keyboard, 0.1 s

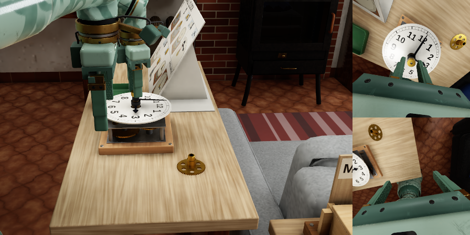R -121 303 628, 0 100 0, 7 0 -100, 110. L -96 392 917, 1 100 1, 37 1 -93, 31. Base. Camera 1304, 1 46 89, 100 -1 0

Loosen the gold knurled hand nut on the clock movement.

L> e12
